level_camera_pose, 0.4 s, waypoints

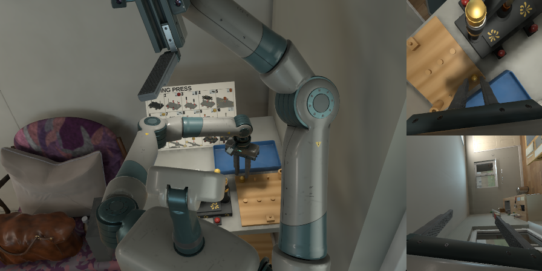R -106 216 422, -15 -9 -98, 22 97 -12, 128. L 75 1200 1113, 0 100 0, -89 0 46, 33. Base. Camera 2119, -5 66 75, 100 7 0
R473554355485491402522597488128 L519800528500600500411500546033 B500500500

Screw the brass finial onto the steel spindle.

L518809528500600500411500546033
